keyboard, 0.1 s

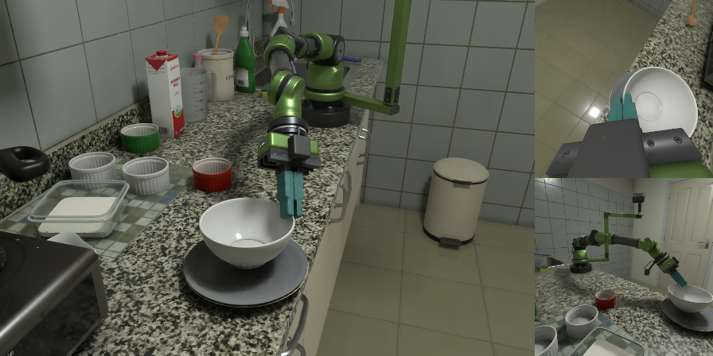R 38 374 634, 2 70 -72, -89 -31 -33, 5. Camera 476, 0 45 90, 100 0 0

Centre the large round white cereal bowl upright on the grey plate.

> d1 f4 x4
